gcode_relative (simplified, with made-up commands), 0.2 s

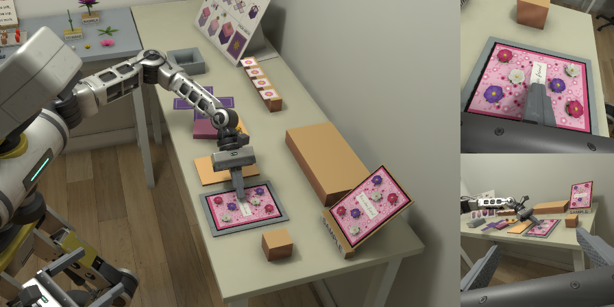R 334 -200 179, 48 87 -7, 87 -49 -2, 110. L 531 207 29, 36 -67 -65, -88 -48 0, 0. Base. Camera 692 -668 929, -16 74 -65, 98 21 0

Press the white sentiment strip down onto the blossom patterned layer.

T2 G91 G1 X8.2 Y-14.8 Z-1.0
